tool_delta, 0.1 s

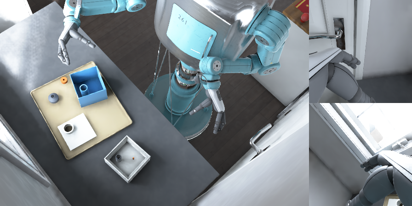R -213 1093 674, 65 8 -75, -75 -8 -66, 96, tips 15 -12 123, 21 106 124, 4 106 125. L 276 1201 446, -43 72 -54, -78 0 63, 96, tips 15 12 123, 21 -106 124, 4 -106 125. Base. Camera 1460, 6 92 40, 100 -7 0

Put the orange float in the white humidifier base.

R500500500500500500500 L500500500500500500500 B506490570
